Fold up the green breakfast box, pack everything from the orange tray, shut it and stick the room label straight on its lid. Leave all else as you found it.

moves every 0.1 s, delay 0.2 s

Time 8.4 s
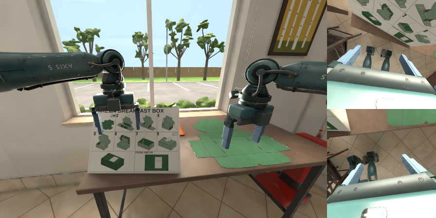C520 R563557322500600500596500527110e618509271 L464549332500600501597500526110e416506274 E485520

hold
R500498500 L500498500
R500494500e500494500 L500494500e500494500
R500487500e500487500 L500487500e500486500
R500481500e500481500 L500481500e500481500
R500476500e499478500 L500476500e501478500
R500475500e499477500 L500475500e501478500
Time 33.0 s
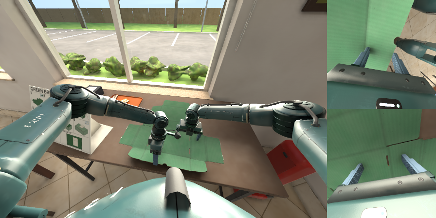C542 R536641341500600502598500482109e589553300 L494635310492594466481465408063e433551314 E505542

hold
hold
hold
R502520495 L503503503509499498500
R502520496 L502505498517499496500
L501506496520499495500e491486500
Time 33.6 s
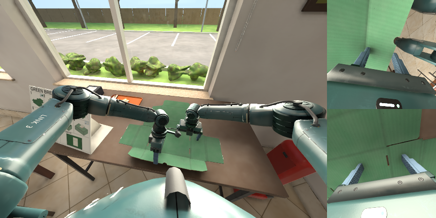C542 R536641341500600502598500482109e589553300 L494635310493595469481468407062e432550314 E505542

L498508493518499496500
L499511495518500496500
L500511498516500497500
L502505504510500498500
L502498509
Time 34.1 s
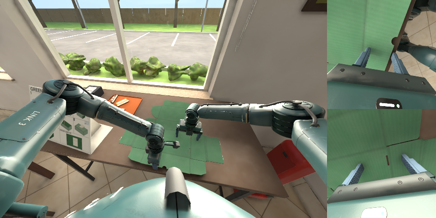C542 R535641341500600501598500482109e589553300 L494639307500600504481504402060e429546314 E505542

L502491510
L501486510
L501483513
L500482516e496484500
L498482520e494484500
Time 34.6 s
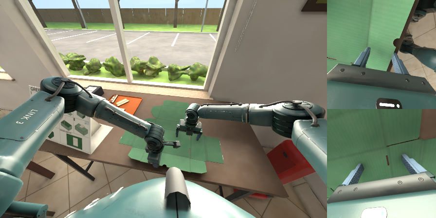C542 R535641341500600501598500482109e589553300 L494635310501600506481507402062e429544314 E505542

L495483524e492485498
L492486528
L490489530
L490492532
L491495533
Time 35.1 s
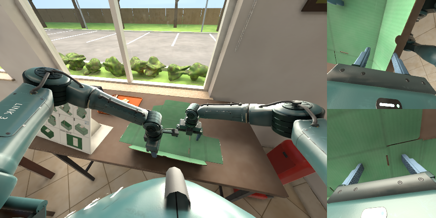C542 R535641342500600501598500481109e589553300 L492626319501600506481506402061e425537313 E505542

L496500535
L501505535
L505511534
L505515530
L504519526e513512503
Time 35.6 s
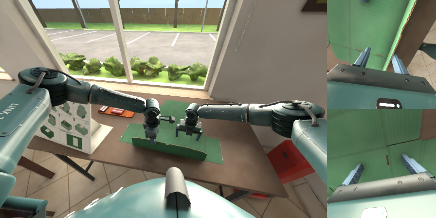C542 R535641341500600501598500481109e589553300 L491625335501600506481506402060e425538313 E505542

L503520521e514512503
L502517515e508509501
L500513509e506504501
L499504502e499498500
L497494494
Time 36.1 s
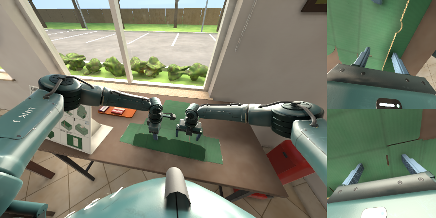C542 R535641342500600502598500481109e589554300 L492631343501600505481505402062e430543315 E505542

L495487483
L493486473
L493493467
L491503467
L482512474498500500500e484499495
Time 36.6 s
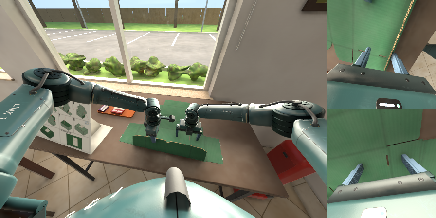C542 R535641341500600501598500481109e589553300 L490625332501600507481507402060e424537313 E505542

L470517483496500501500
L460519490495500501500
L458518493494500501500
L472511497
hold
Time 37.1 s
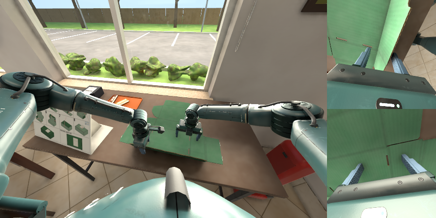C542 R535642341500600501598500481109e589553300 L476632323500600503481503402060e414539309 E505542

hold
hold
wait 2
L500502502
L501502503
L501502503
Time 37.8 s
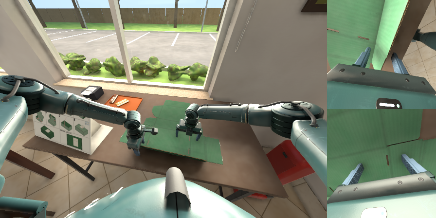C542 R535642341500600501598500481109e589553300 L471634322500600500481500402060e409540307 E505542

hold
hold
L493506514500502500500
L487509526500504500500
L487509532
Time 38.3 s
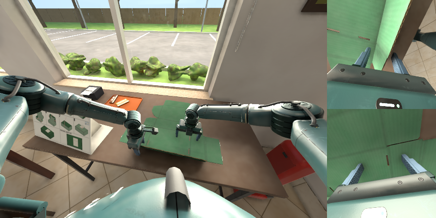C542 R535642341500600501598500481109e589553300 L471634323500600500481500402060e409540307 E505542

L494506533500502500500
L502504535e514504507
L509503534e519503509
L518502529
L526501523
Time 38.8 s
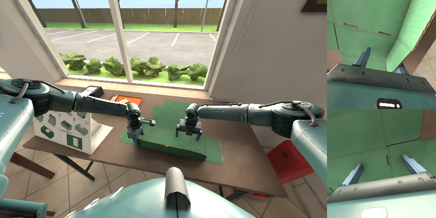C542 R535641341500600501598500481109e589553300 L468637341500600500477500403060e413542309 E505542

L532501514
L534501505
L533501495500500500500
L529502486e520497505
L523502479e512497503
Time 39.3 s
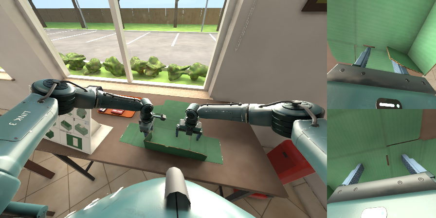C542 R535641341500600501598500481109e589553300 L482637346500600500476500403060e424545313 E505542

L515501477e504497501
L509501480e500497500
L504501487
L499502504
L494502521
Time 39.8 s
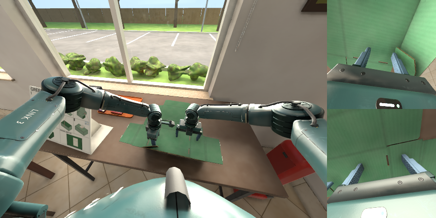C542 R535642341500600501598500481109e589553300 L491637336500600501476501403060e430544314 E505542

L484502530
L475502529
L466502519
L464501510e474495493
L476501503e484494496
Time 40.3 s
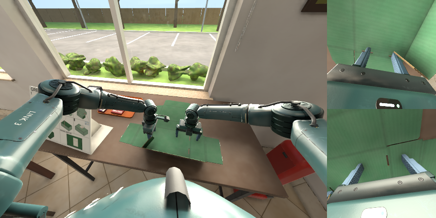C542 R535642341500600501598500481109e589553300 L483637346500600500476500403060e427546313 E505542

Le494498498
hold
hold
hold
hold
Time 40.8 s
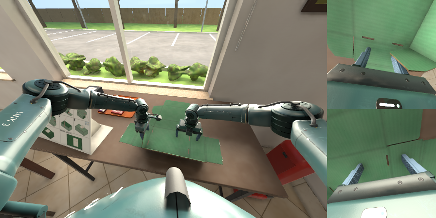C542 R535642341500600501598500481109e589554300 L474637347500600500476500403060e420545311 E505542

L500499510499488500475
L499497519498475499500
L498497523498470499500
L498497522498469499500e508501503
L499497522498470499500e509500503
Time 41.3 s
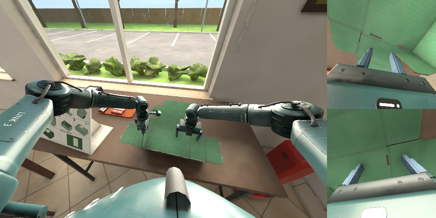C542 R535642341500600501598500481109e589553300 L474636351501600499499499400045e421545312 E505542

L499496523498470499500e508502502
L499497522498470499500e509503502
L499497521498470499500
L499497522498470499500
L499497523498470499500
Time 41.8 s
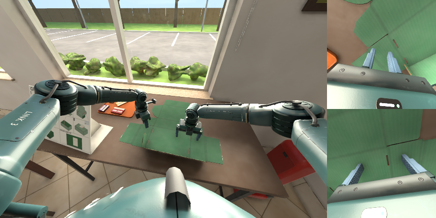C542 R535641341500600501598500481109e589553300 L473633362504600497552495415035e425546313 E505542

L499497522498470499500
L499497522498470499500
L499497522498470500500
L499497522498472500500e519503501
L500499514499482499500
